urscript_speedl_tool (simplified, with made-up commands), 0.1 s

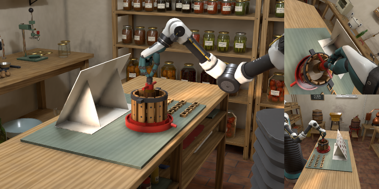R 33 399 1614, -1 100 0, -100 -1 -6, 0, tips 16 41 123, 23 55 124, 6 57 124, -10 41 62, -21 40 56. Base. Camera 639, 0 29 96, 100 0 0

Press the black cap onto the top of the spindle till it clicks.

speedl(in_tool([0.002, -0.008, 0.028, 0.00, 0.00, 0.00]), a=5)
rq_move(255)
set_thumb([0.000, 0.000, 0.000])
set_index([0.000, 0.000, 0.000])
set_middle([0.000, 0.000, 0.000])
set_ring([0.001, 0.009, -0.015])
set_little([-0.002, 0.011, -0.005])
set_base([0.000, 0.000, 0.00])
